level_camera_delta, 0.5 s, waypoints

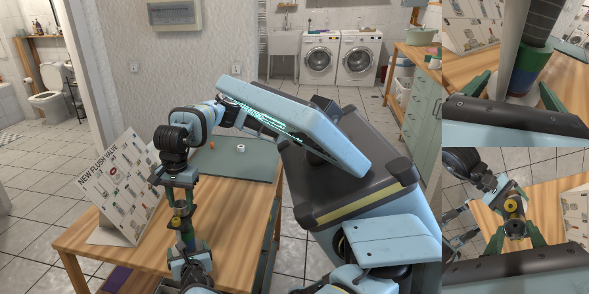R -145 533 671, 0 100 -2, -95 0 30, 46. L -146 711 672, -24 30 92, 97 -1 25, 99. Base. Camera 1553, -3 47 88, 100 6 0

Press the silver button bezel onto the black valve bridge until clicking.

R500504502500500500489 L500500500500500500489 B500500500
